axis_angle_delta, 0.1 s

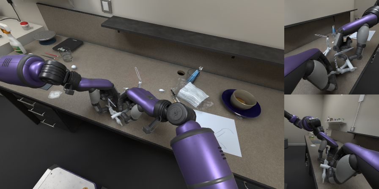R 644 -258 56, -14 52 -84, 68 67 30, 0, tips 30 65 196, 32 96 198, 12 78 114, -18 73 102, -38 71 93. L 675 -168 6, -15 -34 -93, -91 41 0, 3, tips 29 -59 195, 31 -100 198, 12 -76 119, -18 -72 107, -37 -71 97. Camera 306 -460 656, 63 18 -76, 34 -94 5

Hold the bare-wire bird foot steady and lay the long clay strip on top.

right position: -0.2 0.6 -0.6; rotation: 0.32 0.17 -0.93 0.8; thumb: 0.0 0.3 -0.1; index: 0.1 -0.3 -0.2; middle: 0.0 0.0 0.0; ring: 0.0 0.0 0.0; little: 0.1 0.0 0.0
left position: 0.0 0.0 -0.1; gripper: 0.0; thumb: 0.0 -0.2 -0.1; index: 0.0 0.2 -0.1; middle: 0.0 0.0 0.0; ring: 0.0 0.0 0.0; little: 0.1 0.0 0.0
